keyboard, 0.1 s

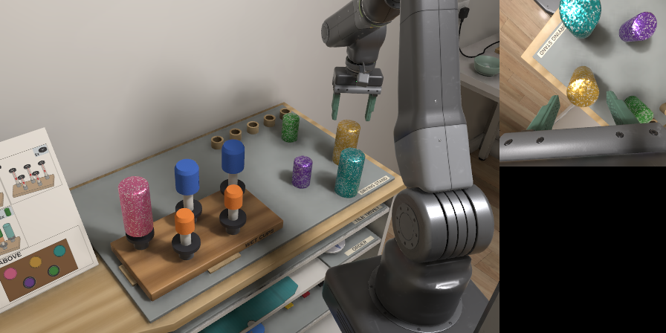R 277 687 1099, 0 100 0, -100 0 2, 72. Base. Camera 839, 2 62 79, 100 -3 0

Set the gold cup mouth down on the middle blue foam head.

> f10 w2
